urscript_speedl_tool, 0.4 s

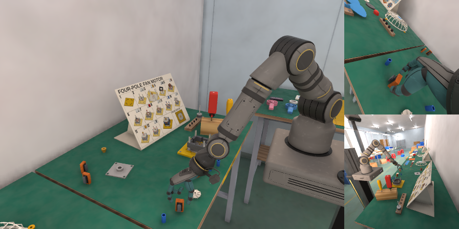R 29 535 552, -1 99 -13, -99 0 13, 25, tips 13 13 105, 13 66 106, 5 37 62. Base. Camera 577, 0 40 92, 100 -1 0

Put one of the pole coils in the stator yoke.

speedl(in_tool([0.000, 0.000, 0.000, 0.00, 0.00, 0.00]), a=5)
rq_move(208)
set_thumb([0.000, 0.022, -0.002])
set_index([0.000, -0.023, -0.002])
set_middle([0.000, 0.000, 0.000])
set_base([0.000, 0.000, 0.000])
